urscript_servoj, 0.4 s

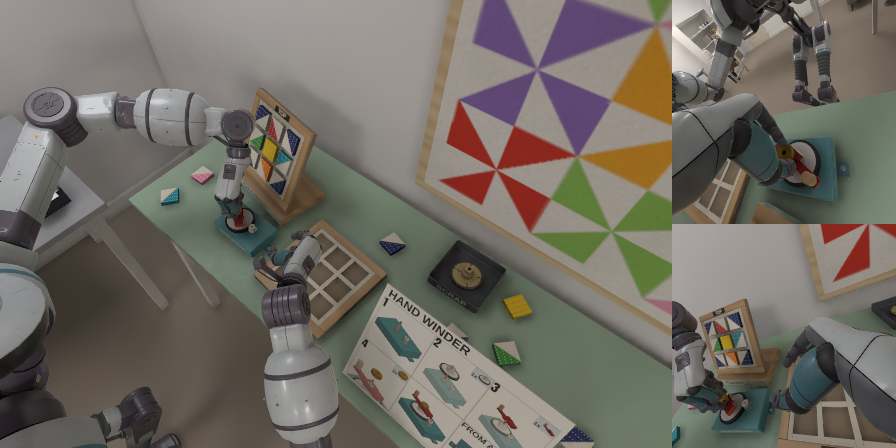R joints 87 41 -41 122 59 -61 82, 713 18 180, -3 82 -57, 100 3 0, 28, tips 21 25 153, 22 91 155, 9 54 92. L joints -33 130 64 91 140 -89 -107, 687 257 102, 2 -2 -100, 76 65 0, 12, tips 23 -35 153, 23 -79 155, 9 -56 78. Torso joints 292. Base. Camera 474 -546 1099, 33 47 -81, 80 -60 -2
servoj([1.5199, 0.7142, -0.7094, 2.1366, 1.0328, -1.0659, 1.4391]) # right
rq_move(195) # right
set_thumb([0.021, 0.025, 0.153]) # right
set_index([0.022, 0.091, 0.155]) # right
set_middle([0.009, 0.054, 0.092]) # right
servoj([-0.5679, 2.2763, 1.1095, 1.5837, 2.4506, -1.5474, -1.8598]) # left
rq_move(230) # left
set_thumb([0.023, -0.035, 0.153]) # left
set_index([0.023, -0.079, 0.155]) # left
set_middle([0.009, -0.056, 0.078]) # left
set_torso([0.292])
set_base([0.000, 0.000, 0.0000])

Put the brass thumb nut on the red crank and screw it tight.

servoj([1.5181, 0.7141, -0.7098, 2.1367, 1.0324, -1.0642, 1.4388]) # right
servoj([-0.6028, 2.4243, 1.1518, 1.5849, 2.2025, -1.9113, -2.5068]) # left
rq_move(255) # left
set_thumb([0.024, -0.051, 0.149]) # left
set_index([0.026, -0.064, 0.150]) # left
set_middle([0.009, -0.055, 0.079]) # left
set_base([0.000, 0.000, -0.0002])
